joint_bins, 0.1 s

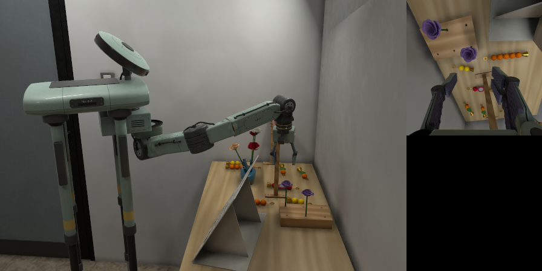R joints 72 107 -79 74 109 -98 -46, 738 -293 240, 11 11 -99, -79 61 -2, 67. Torso joints 614. Base. Camera -28 -1615 802, 29 91 -29, 95 -31 -2

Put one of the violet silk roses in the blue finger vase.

129 126 126 128 125 129 128 142 128 128 128 128
